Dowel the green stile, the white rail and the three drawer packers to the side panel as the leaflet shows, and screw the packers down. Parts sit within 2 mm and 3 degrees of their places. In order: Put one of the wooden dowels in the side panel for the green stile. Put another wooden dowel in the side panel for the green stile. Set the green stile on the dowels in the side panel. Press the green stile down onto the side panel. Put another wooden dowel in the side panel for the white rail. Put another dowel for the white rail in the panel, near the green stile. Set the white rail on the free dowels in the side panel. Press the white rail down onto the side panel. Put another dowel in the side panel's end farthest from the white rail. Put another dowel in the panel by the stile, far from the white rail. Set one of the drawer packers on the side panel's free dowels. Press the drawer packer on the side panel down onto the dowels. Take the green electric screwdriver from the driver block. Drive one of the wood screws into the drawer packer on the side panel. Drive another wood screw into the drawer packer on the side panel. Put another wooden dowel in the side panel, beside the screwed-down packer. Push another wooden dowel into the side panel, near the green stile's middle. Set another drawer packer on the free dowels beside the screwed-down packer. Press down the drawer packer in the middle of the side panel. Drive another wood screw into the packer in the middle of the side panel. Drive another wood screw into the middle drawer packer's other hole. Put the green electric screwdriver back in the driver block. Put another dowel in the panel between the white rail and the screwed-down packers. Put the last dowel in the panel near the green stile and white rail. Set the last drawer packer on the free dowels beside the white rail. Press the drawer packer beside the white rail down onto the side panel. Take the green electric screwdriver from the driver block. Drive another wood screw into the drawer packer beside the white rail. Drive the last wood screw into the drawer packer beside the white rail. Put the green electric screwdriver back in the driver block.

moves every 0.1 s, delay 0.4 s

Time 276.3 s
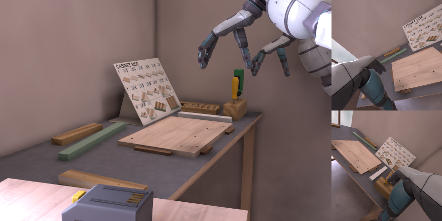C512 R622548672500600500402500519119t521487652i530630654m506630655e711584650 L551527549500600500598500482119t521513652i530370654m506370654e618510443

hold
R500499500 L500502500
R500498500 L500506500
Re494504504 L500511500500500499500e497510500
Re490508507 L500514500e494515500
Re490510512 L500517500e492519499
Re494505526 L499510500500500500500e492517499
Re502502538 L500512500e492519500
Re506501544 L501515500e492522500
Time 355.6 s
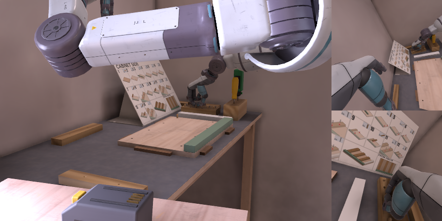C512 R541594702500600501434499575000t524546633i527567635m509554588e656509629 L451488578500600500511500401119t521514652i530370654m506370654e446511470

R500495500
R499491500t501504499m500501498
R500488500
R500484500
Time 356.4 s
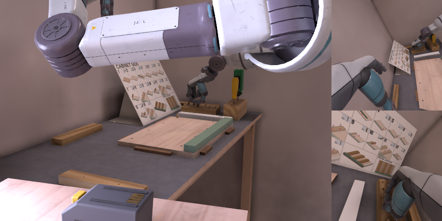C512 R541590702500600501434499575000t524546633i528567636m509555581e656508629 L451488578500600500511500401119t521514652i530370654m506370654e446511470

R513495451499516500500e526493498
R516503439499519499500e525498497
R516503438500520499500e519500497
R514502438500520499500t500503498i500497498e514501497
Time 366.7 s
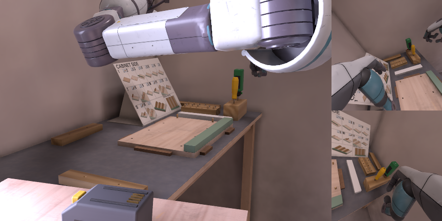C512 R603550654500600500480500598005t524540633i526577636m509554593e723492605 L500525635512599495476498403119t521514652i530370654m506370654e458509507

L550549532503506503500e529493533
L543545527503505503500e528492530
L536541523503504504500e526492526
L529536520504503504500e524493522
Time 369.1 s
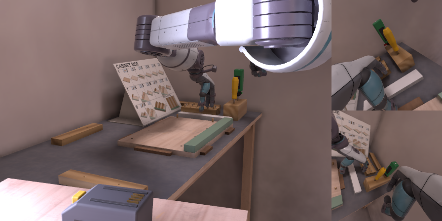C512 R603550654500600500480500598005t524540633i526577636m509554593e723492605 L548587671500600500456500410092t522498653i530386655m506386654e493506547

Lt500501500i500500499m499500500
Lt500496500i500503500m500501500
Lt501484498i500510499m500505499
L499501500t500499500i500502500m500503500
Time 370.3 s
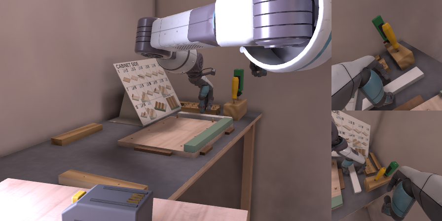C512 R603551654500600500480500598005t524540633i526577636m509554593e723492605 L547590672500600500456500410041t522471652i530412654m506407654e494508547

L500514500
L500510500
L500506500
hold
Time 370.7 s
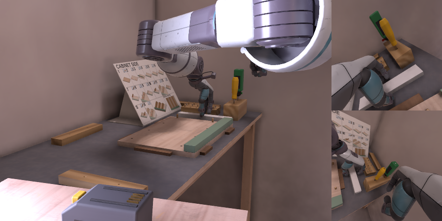C512 R603550654500600500480500598005t524540633i526577636m509554593e723492605 L547595671500600500457500410050t521477653i530407654m506407654e495510547

hold
Lt500499500m500501500
Lt500496500i500503500m500504500
Lt500495500i500504500m500505500
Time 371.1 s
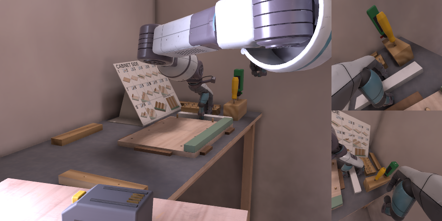C512 R603550654500600500480500598005t524540633i526577636m509554593e723492605 L547598672500600500457500410050t521477653i530407654m506407654e495513547

Li500504500m500505500
Lt500496500i500504500m500505500
Lt500497500i500504500m500505500
Lt500497500i500504500m500505500
Lt500497500i500504500m500499500
Lt500501500i500504500
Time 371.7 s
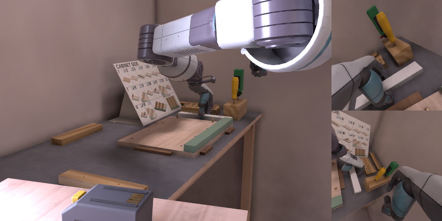C512 R603550654500600500480500598005t524540633i526577636m509554593e723492605 L547598672500600500457500410041t521473653i530411654m506412654e495513547

Li500501500
Lt501491498i500505499m500505499
Lt502477494i500513496m500510497
Lt503466489i500520493m501513496
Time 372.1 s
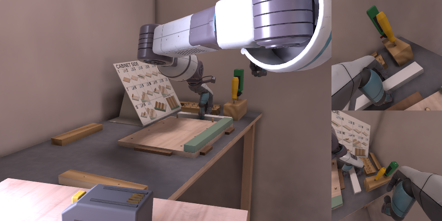C512 R603550654500600500480500598005t524540633i526577636m509554593e723492605 L547598672500600500457500410034t521470653i530415654m506416655e495513547

Lt503467489i500521493
Lm501512496
hold
hold
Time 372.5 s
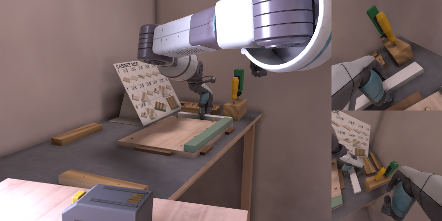C512 R603550654500600500480500598005t524540633i526577636m509554593e723492605 L547598672500600500457500410031t522468653i530417654m506417654e495513547

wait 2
L501496500
L501492500e499492501
L500486500e498488501
L499482500
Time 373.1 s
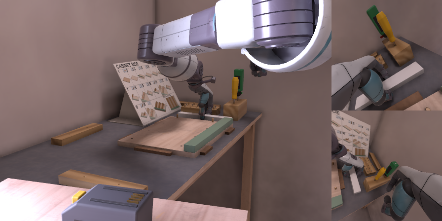C512 R603550654500600500480500598005t524540633i526577636m509554593e723492605 L547598672500600500457500410030t522468652i531418654m506417654e495513547

L499475499
L496471494
L486474478e473479483
L475481463e461479471
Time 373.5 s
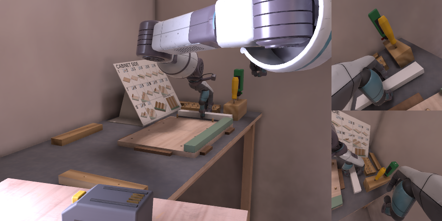C512 R603550654500600500480500598005t524540633i526577636m509554593e723492605 L547595672500600500457500410030t522467652i531418654m507417654e495510547

L472488459e460484467
L476493464e468490471
L484505475e480499480
L491512486e489504488
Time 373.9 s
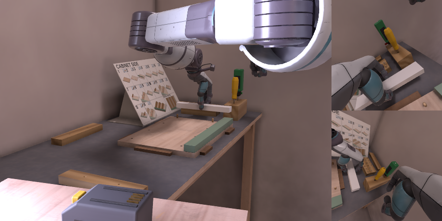C512 R604551654500600500480500598005t524540633i526577636m509554593e723492605 L544584666499600500457500410030t522467652i531418654m507417654e489504544

L497514493
L499511497
L499503500
hold
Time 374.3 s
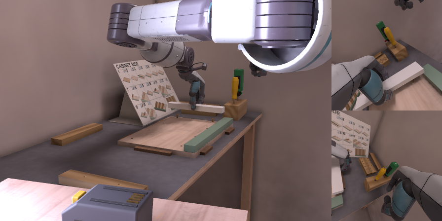C512 R603550653500600501480499598005t524540633i526577636m509554593e723492605 L535583653500600501457501410030t522467652i531418654m507417654e475499532

hold
hold
L501502501
L501504501500500501500
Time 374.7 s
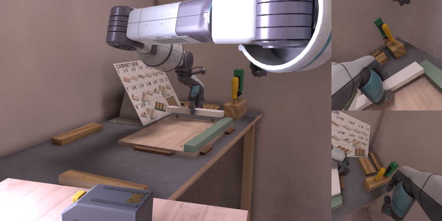C512 R603550654500600500480500598005t524540633i526577636m509554593e723492605 L534587652500600500457500410030t522467652i531418654m507417654e474501531

L500504501t504468490
L500503500
L500503500
L500504500
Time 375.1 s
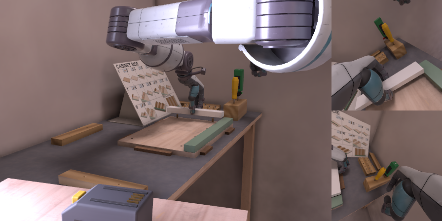C512 R603550654500600500480500598005t524540633i526577636m509554593e723492605 L534587652500600500457500410030t522467652i531418654m507417654e475501531

L500504500
L500503500
L500502500
hold
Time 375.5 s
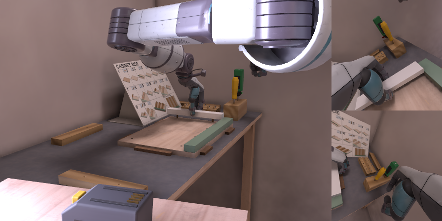C512 R603550654500600500480500598005t524540633i526577636m509554593e723492605 L534589652499600500457500410030t522467653i531418654m507417654e475502531

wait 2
L500506499500499500500
L500510499
L500513499500499500500
L500515499
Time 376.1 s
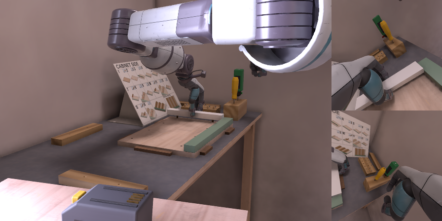C512 R603550654500600500480500598005t524540633i526577636m509554593e723492605 L534590652499600500457500410030t522467653i531418654m507417654e475503531

L500515499e502504501
hold
hold
hold
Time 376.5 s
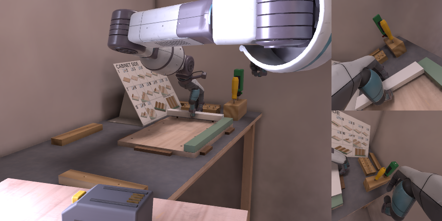C512 R603550653500600501480499598005t524540633i526577636m509554593e723492605 L534591652499600501458501409030t521467653i531418654m507417654e475504531

L499511499t502475493i499515496m500509498
L499508499t501491498i500505499m500503499
L499505499t500501500i501500500m500500499
L500502499i500499500m500499500
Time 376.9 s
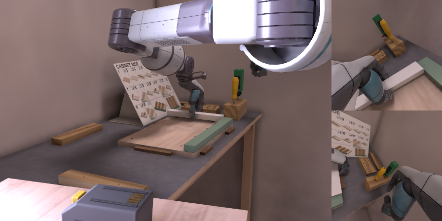C512 R603550653500600501480499598005t524540633i526577636m509554593e723492605 L534591652499600501458501409029t521467653i531418654m507417654e476503532

L500495499t500501500
L499486499i499500500m500499500
L500477499t500502500i500498500m500498500
L504474499t500507500i500494500m500494500e499483501
L522479499t500506500i500493500e505483507
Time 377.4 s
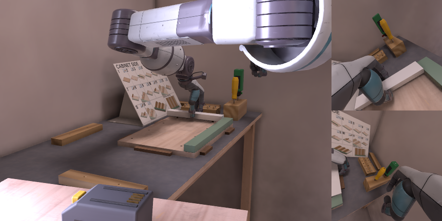C512 R603551654500600500480500598005t524540633i526577636m509554593e723492605 L534592652499600500458500409033t521469653i531416654m506415654e476503531

L541487499500501500500i500496500e513487515
L553498499e518494519
L550507499500501500500i499500500e520499519
L533517499e515507514
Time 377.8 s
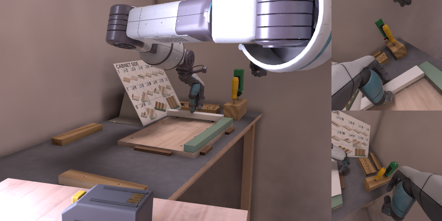C512 R603550654500600500480500598005t524540633i526577636m509554593e723492605 L535584652499600501458500409039t521472653i531413654m506412654e474499531

L512521500e508511507
L500524499t500500501e503515502
L499521500e502513501
L499526499e502515501
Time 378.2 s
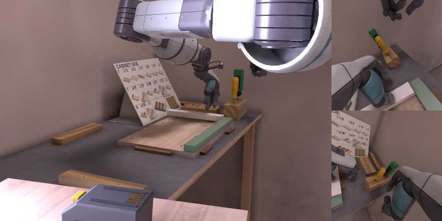C512 R603551654500600500480500598005t524540633i526577636m509554593e723492605 L553582651499600500457500410047t521476653i530409654m506408655e481496537

L499530500t500500501
L497530501
hold
L496528500t503500501
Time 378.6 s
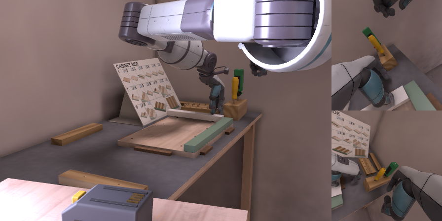C512 R603550653500600501480499598005t524540633i526577636m509554593e723491605 L557587651499600500457500410047t521475653i530409654m506408655e484498540

L496527500503500498500t504500501
Lt504500502
Lt505501502
L497527501
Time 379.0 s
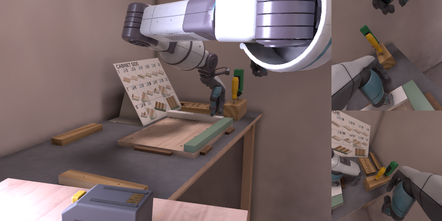C512 R604550653500600501480499598005t524540633i526577636m509554593e723492605 L557588651498600498457497410046t519475652i530409654m506408655e485499541

L497529501t505502502
L497531500
Lt505502502
Lt506502502
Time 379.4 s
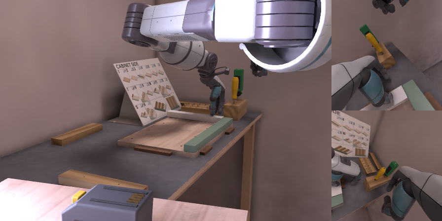C512 R604550653500600501480499598005t524540633i526577636m509554593e723492605 L557588651498600496457496410045t520474653i530409654m506408655e485499541

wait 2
L497515500t507502502
L495501501e489500491
L485489507t507504501
L473480512t505504501
L461481517t498500499
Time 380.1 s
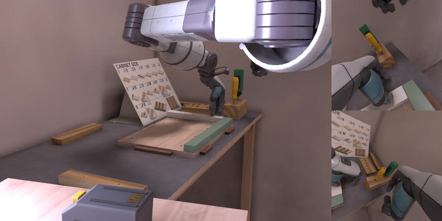C512 R604550653500600501480499598005t524540633i526577636m509554593e723492605 L557588651498600496456495410046t520474653i530409654m506408655e486499541

L456493520t495499499e495508494
L452502523e499514498
L451503526e502515500
L451503526e505516503
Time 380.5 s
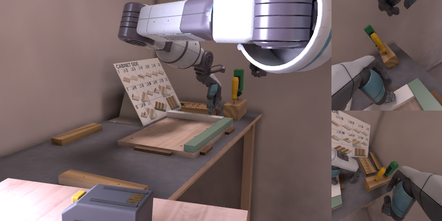C512 R603550654500600500480500598005t524540633i526577636m509554593e723492605 L551584654499600499457498410048t527477655i530409654m506408655e482497539

L455505522e507517505
L469511515e507516505
L485519507e507515504
L496522503e505513502
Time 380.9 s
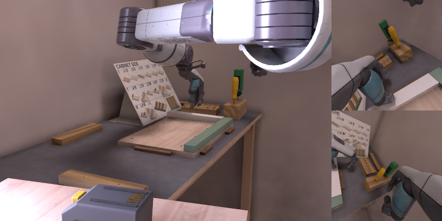C512 R603550654500600501480499598005t524540633i526577636m509554593e723492605 L532582663500600500457500410047t522476654i530409654m506408655e481502537

L499520501e504511501
L500524499e504513501
L500530499t499498499e503516500
L500531500e501516499
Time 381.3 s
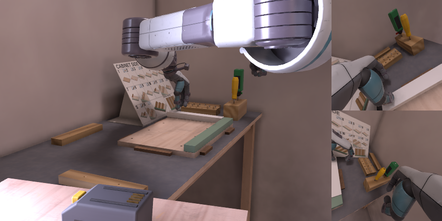C512 R603550654500600501480499598005t524540633i526577636m509554593e723492605 L519586670500600500457500410047t522476654i529409654m506408655e484509539

L499531501
Lt500499501
L499529500t500498502
hold
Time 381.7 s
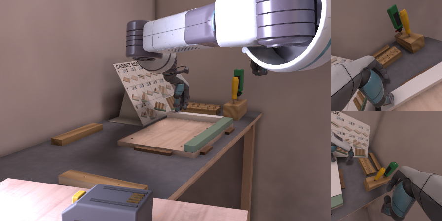C512 R604549653500600501480499598005t524540633i526577636m509554593e723491605 L518588670499600499457499410047t521476653i529409654m506408655e487510541

Lt501497502
hold
L498531500
L498533500
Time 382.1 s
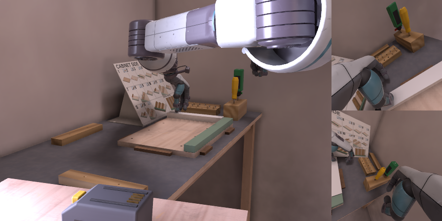C512 R604550653500600501480499598005t524540633i526577636m509554593e723492605 L519589670498600497457496410048t521477652i529409654m506408655e488510542

hold
L498533500t502497502
Lt503497502
hold
L498531500
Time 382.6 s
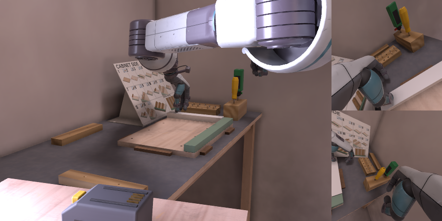C512 R604550652500600501480499598005t524540633i526577636m509554593e723492605 L519589670498600496457495410047t520476653i529409654m506408655e488510542

L498518500
L500503499
L509490495t503498500e482491486
L523479489t503499499e483481487
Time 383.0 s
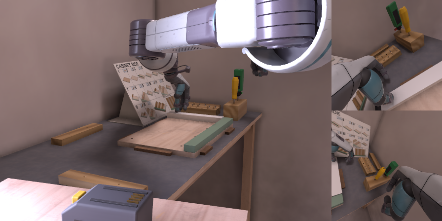C512 R604550652500600501480499598005t524540633i526577636m509554593e723492605 L519589670497600496457495410046t520475654i529409654m506408655e488510542

L537480481t500501499e487478489
L546491475t499502499e491483493
L550502474t498502499e496487498
L549504477e499486500
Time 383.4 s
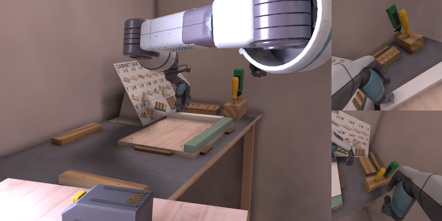C512 R603551654500600500480500598005t524540633i526577636m509554593e723492605 L521586669499600498457498410044t523473654i529409654m506408655e485509540

L549503478t499501500e503487503
L546505477e505491505
L533511482e505499505
L517519490e504508504
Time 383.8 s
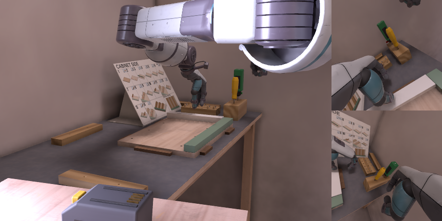C512 R604550653500600501480499598005t524540633i526577636m509554593e723492605 L540582659499600501457500410046t522475653i529409654m506408655e481500537

L505523497e504513503
L501523501
L500523501
L500530499
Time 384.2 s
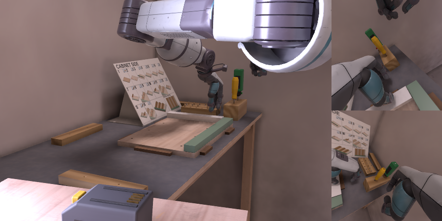C512 R603550654500600501480499598005t524540633i526577636m509554593e723492605 L556584652499600501457500410047t521475653i529409654m506408655e482495539

L498531500t500497500
L497531501
Lt502498501
hold
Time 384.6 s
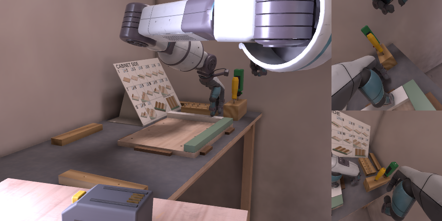C512 R603550653500600501480499598005t524540633i526577636m509554593e723491605 L557589651499600499457499410048t521477653i529409654m506408655e484499540

Lt503497502
hold
L496528501t504497502
L496521501t504497502
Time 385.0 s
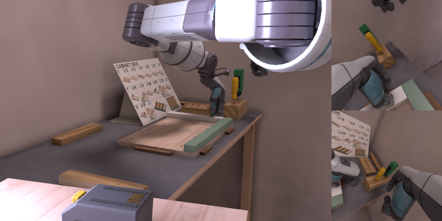C512 R604550653500600501480499598005t524540633i526577636m509554593e723491605 L557589651498600496457496410047t519476652i529409654m506408655e486499541

L497511501t505498502e491505493
L497500501e491498493
L498485501e491492492
L499461501e491480491
R500498499 L499440499t499501499e491469491
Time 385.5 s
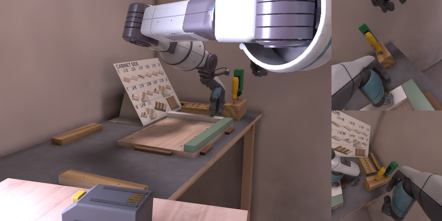C512 R604550653500600501480499598005t524540633i526577636m509554593e723492605 L557589651498600496457495410046t520475653i529409654m506408655e486499541

R496491502 L496434496t498501499e490464489
R488486508 L491437493500499500500t498502499e489465486
R471496521 L481441488500497500500e484466479
R456513531 L471446482499495500500e480468473
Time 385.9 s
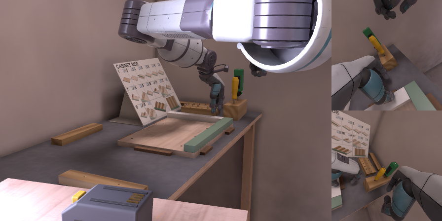C512 R603550654500600500480500598005t524540633i526577636m509554593e723492605 L556582652499600499457499410045t524474654i529409654m506408655e483494539

R448523536 L460457475499493499500t499500500e474474465
R447523537 L454463470499492499500e471477458
R448522536 L451468466499492500500e470480453
R449523535 L451471465499491500500e473482453
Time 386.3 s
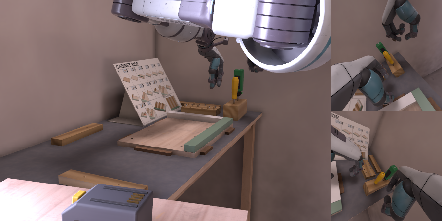C512 R598546658499600501480499598005t524540633i526577636m509554593e718490609 L553554649499600501458500409046t522475653i529409654m506408655e478479533

R449523536 L451473465499491500500e475485452
R449522537 L450471466499491500500e477486450
R449523537 L449473466499491500500e479490450
R448523536 L449472466499491500500e481492451
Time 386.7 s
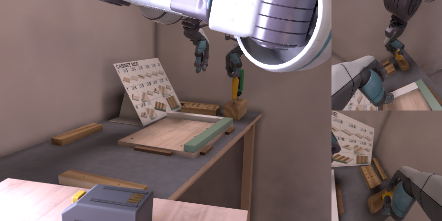C512 R576555673500600499480501598005t524540633i526577636m509554593e695491621 L535537637499600501468501405047t521475653i529409654m506408655e466468516

R449524536 L449473465498491500500e485491452
R450524536502500501500 L450471466499491500500e488492454
R454531533 L450471466499491500500e489494452
R460539528 L450472466499491500500e491497455
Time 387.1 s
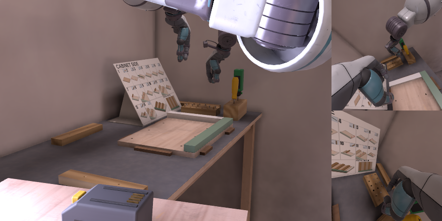C512 R555563688501600499480501598005t524540633i526577636m509554593e671494628 L515525622499600501481501402046t521475653i529409654m506408655e456463495

R474538519 L450470466499491500500e493497456
R487535510 L451471466499491500500e495497457
R498526504 L451471466499491500500e497497459
R501516501 L452470466499492500500e498499461
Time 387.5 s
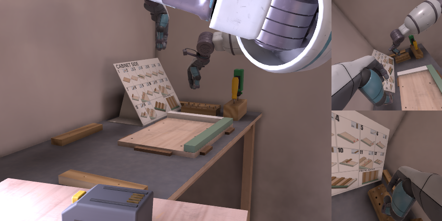C512 R535574702501600499480501598005t524540633i526577636m509554593e645500630 L495514608500600501494501400046t521475653i529409654m506408655e451460475

R502508500 L451471466499491500500e499501465
R500503500 L452472467499491500500e500501469
L461478474499493500500e501499477
L473484483499496501500
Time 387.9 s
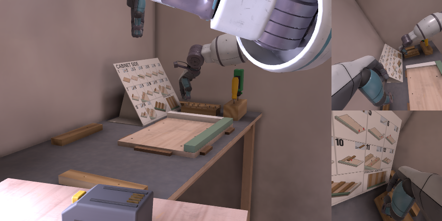C512 R527587707501600499480501598005t524540633i526577636m509554593e633507629 L474501594500600501507501400046t521475653i529409654m506408655e448459457

L487492492499498501500
L496498498
hold
hold
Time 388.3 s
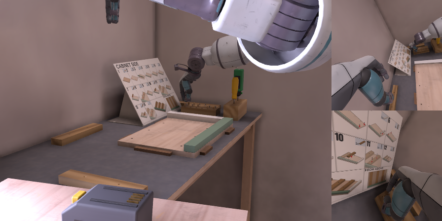C512 R527589707500600500480500598005t524540633i526577636m509554593e633508629 L455490580501600501518501402046t521475653i529409654m506408655e448460443

hold
hold
R499506500501500500500
R499511500
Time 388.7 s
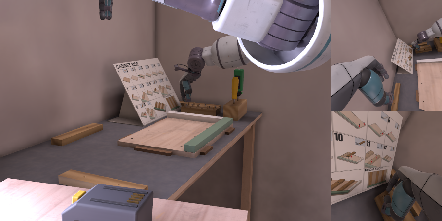C512 R527589707500600500480500598005t524540633i526577636m509554593e633508629 L452488578500600500520500402046t521475653i529409654m506408655e448460441

R499514500
R499510500
R499506499
R500502499
